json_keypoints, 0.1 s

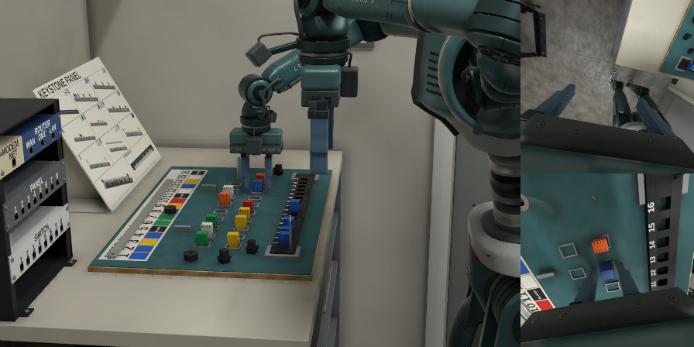R 483 -375 916, 0 0 -100, -100 0 0, 35. L 292 297 1180, 0 0 -100, 0 -100 0, 110. Base. Camera 216 1381 1487, 14 -95 -30, -99 -14 -2
{"right": {"points": [482.8, -375.1, 1035.6, 510.7, -375.3, 915.6, 455.3, -375.3, 915.5]}, "left": {"points": [292.0, 297.3, 1300.5, 292.2, 232.3, 1180.5, 292.0, 362.3, 1180.5]}, "base": [0.0, 0.0, 0.000]}

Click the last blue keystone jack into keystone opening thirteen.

{"right": {"points": [482.8, -375.1, 1035.6, 493.2, -375.2, 915.6, 472.8, -375.4, 915.5]}, "base": [0.0, -0.1, 0.000]}
